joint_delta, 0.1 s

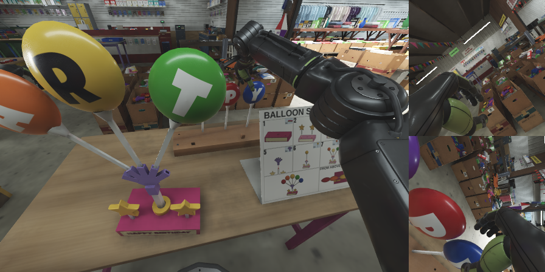R joints 111 4 -96 37 68 -71 7, 720 -128 259, 21 -50 -84, 95 31 5, 64, tips 15 7 125, 21 86 126, 4 86 126, -12 87 122, -28 88 109. L joints 47 95 -27 93 72 -35 22, 519 584 282, 63 14 -76, -75 -16 -65, 22, tips 16 -28 125, 24 -65 126, 6 -66 125, -10 -40 66, -21 -39 60. Torso joints 221. Base. Camera 107 10 461, 78 6 -63, 8 -100 0

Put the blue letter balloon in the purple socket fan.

R484540496551486509530500t500500500i500500500m500500500r500500500l500501500 L500500500500499499500500t500500500i500500500m500500500r500500500l500500500 B500500500
